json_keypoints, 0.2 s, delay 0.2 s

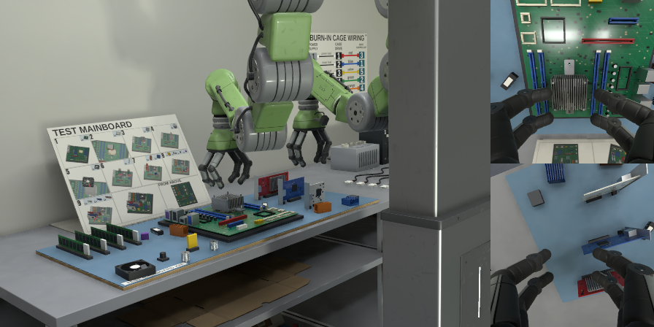R 492 -335 979, 0 0 -100, 26 97 0, 56, tips 19 -36 146, 18 36 147, -18 36 147, -18 -36 147. L 512 -21 958, 1 1 -100, 0 100 1, 51, tips 18 34 136, 18 -33 135, -18 -33 135, -18 33 135. Base. Camera -613 968 1258, 72 -68 -16, -69 -72 -4
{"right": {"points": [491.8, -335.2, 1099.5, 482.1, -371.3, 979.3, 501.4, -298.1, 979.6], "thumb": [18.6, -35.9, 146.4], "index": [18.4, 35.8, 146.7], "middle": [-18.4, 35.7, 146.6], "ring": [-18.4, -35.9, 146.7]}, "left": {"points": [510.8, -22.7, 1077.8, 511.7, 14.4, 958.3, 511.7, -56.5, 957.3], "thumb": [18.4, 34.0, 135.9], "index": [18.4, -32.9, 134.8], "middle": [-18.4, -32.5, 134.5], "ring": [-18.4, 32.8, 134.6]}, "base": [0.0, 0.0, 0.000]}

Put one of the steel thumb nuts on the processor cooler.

{"right": {"points": [491.6, -334.9, 1099.6, 481.9, -371.2, 979.5, 501.3, -297.8, 979.8], "thumb": [18.6, -35.5, 146.5], "index": [18.4, 36.1, 146.7], "middle": [-18.4, 36.1, 146.7], "ring": [-18.4, -36.2, 146.7]}, "left": {"points": [449.6, 41.5, 1078.4, 461.1, 67.5, 958.7, 439.0, 18.2, 958.1], "thumb": [18.4, 25.9, 131.0], "index": [18.4, -23.3, 130.9], "middle": [-18.4, -23.8, 130.3], "ring": [-18.4, 24.1, 130.4]}, "base": [-0.1, 0.0, 0.000]}
